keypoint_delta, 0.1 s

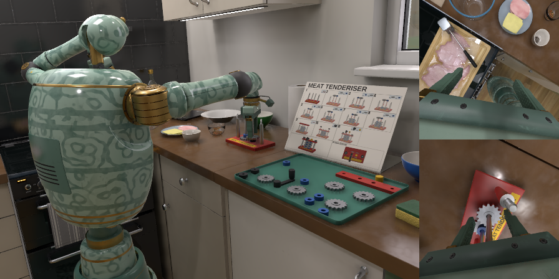R 157 390 1444, 0 100 0, -38 0 -93, 63. L -452 162 1550, 18 96 23, 78 0 -62, 110. Base. Camera 446, -2 27 96, 100 6 0

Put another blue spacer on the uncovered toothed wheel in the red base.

R500499500503499506498499495 L500500500 B500500500
